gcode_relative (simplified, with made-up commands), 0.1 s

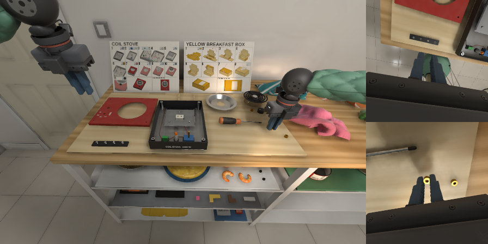R 610 -375 47, 0 0 -100, 9 -100 0, 13. L 528 299 264, 14 0 -99, 0 -100 0, 15. Base. Camera 144 1 476, 75 1 -66, 2 -100 0

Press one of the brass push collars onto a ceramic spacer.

T1 G91 G1 X0.3 Y7.0 Z16.7 A0.1 B0.0 C1.5 S0.0
T2 G91 G1 X-0.2 Y-0.4 Z0.2
